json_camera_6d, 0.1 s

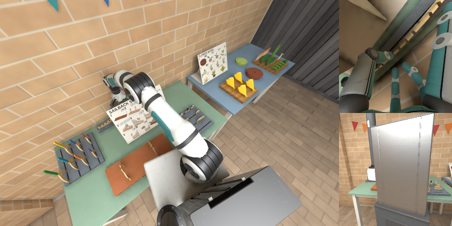R -372 -66 981, 0 57 82, -43 -75 51, 28, tips 0 -22 146, 111 -36 131, 13 18 147, -13 18 146, -112 -36 130. Base. Camera 913, 0 -56 -83
{"arm": {"position": [-0.372, -0.066, 0.981], "rotation": [-0.905, 0.353, -0.240, -0.426, -0.746, 0.512], "gripper": 0.028, "thumb": [0.000, -0.022, 0.146], "index": [0.111, -0.036, 0.131], "middle": [0.013, 0.018, 0.147], "ring": [-0.013, 0.018, 0.146], "little": [-0.112, -0.036, 0.130]}, "base": [0.000, 0.000, 0.000]}

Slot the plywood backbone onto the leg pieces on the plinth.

{"arm": {"position": [-0.372, -0.048, 1.005], "rotation": [-0.807, 0.488, -0.334, -0.591, -0.671, 0.448], "gripper": 0.028, "thumb": [0.000, -0.022, 0.146], "index": [0.114, -0.037, 0.128], "middle": [0.013, 0.018, 0.147], "ring": [-0.013, 0.018, 0.146], "little": [-0.114, -0.037, 0.128]}, "base": [0.000, 0.000, 0.000]}
